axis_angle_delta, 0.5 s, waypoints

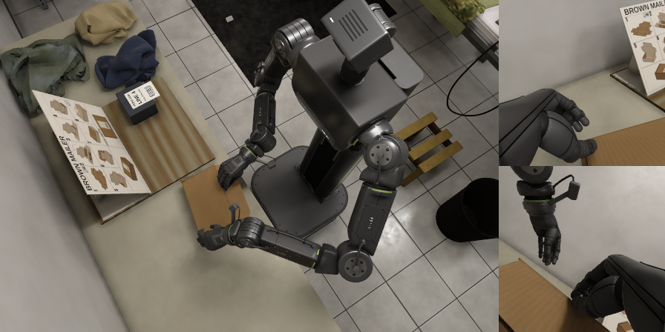R 432 -14 979, 59 23 -77, 79 3 62, 0, tips 12 36 104, 18 43 105, 3 39 105, -10 39 101, -23 40 92. L 554 76 973, -1 -49 -87, -100 5 -1, 20, tips 13 -23 104, 17 -55 105, 3 -56 106, -10 -56 102, -23 -58 92. Base. Camera 602 324 2189, -21 -28 -94, -85 53 3

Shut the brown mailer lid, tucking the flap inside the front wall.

right position: -0.1 -0.1 -0.1; thumb: 0.0 0.3 -0.1; index: -0.1 -0.3 -0.1; middle: 0.0 -0.1 0.0; ring: 0.0 0.1 0.0; little: 0.0 0.0 0.0
left position: -2.3 -4.3 -2.3; rotation: 0.54 0.19 -0.82 2.4; gripper: 2.0; thumb: 0.0 0.1 0.0; index: 0.0 -0.1 0.0; middle: 0.0 0.0 0.0; little: 0.0 0.0 0.0
base: 0.0 0.0 0.0
